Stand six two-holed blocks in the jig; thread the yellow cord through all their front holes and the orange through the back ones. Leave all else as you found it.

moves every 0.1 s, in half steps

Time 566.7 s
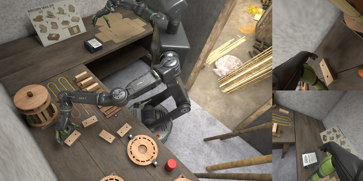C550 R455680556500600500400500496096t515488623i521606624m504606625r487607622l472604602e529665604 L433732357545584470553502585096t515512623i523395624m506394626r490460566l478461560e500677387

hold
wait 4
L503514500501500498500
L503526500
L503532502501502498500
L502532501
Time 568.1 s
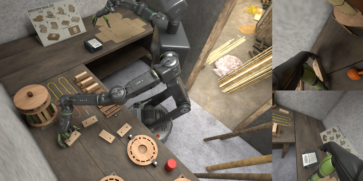C550 R455680556500600500400500496096t515488623i521606624m504606625r487607622l472604602e529665604 L433742357547583470554500584096t515512623i523395624m506394626r490460566l478461560e498681392

hold
hold
L503502500
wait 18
Lt500492502i500508501m500504500
hold
Li500507501m500504500
Lt500500501i500499501m500504500
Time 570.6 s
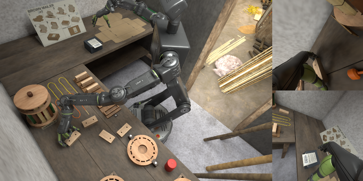C550 R455680556500600500400500496096t515488623i521606624m504606625r487607622l472604602e529665604 L433742357547583470554500584094t515508624i524400625m506398625r490460566l478461560e498681392

Lm500504500
Li500501500m500505500
Li501500500m500505500
Li500498500m500505500
Lt500495501i500502500m500501500
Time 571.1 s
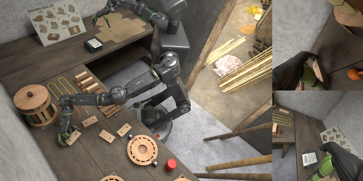C550 R455680556500600500400500496096t515488623i521606624m504606625r487607622l472604602e529665604 L433742357546583470554500584094t515509624i524397625m506404625r490460566l478461560e498681392

Lt500485503i499508502m500505500r500500498l501499498
Lt500477504i499511502m500509500r500500497
Lt501474504m500509500l501499497
L503498500r500500497
L503484500t502475504r500500497l500500498
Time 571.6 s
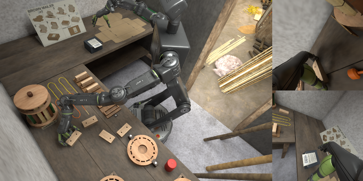C550 R455680556500600500400500496096t515488623i521606624m504606625r487607622l472604602e529665604 L433741358547583470554500584086t515505625i524404627m506404626r490460562l479460556e499681392

L504468498t501477503m500510500l500500498e502480481
L508450499i500499499m501517499r500500497l500500498e508472466
L516442502503500502500i500495499m501520499l500499498
L529446504510502510500t498484501r500500497l500499498
L544454505516504519500
